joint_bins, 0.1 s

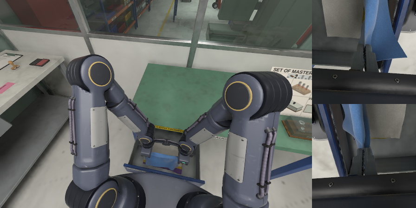R joints -33 47 -10 131 -46 15 -18, 297 -79 864, 0 0 -100, 100 -2 0, 2. L joints -14 45 6 133 -70 25 -3, 300 99 865, 0 0 -100, -100 2 0, 3. Torso joints 577. Base. Head 10 50. Camera 49 14 1586, 63 11 -77, 17 -98 0

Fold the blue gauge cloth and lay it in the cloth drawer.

126 132 125 128 127 123 130 0 126 131 123 128 120 124 136 0 128 128 128 128 128 128
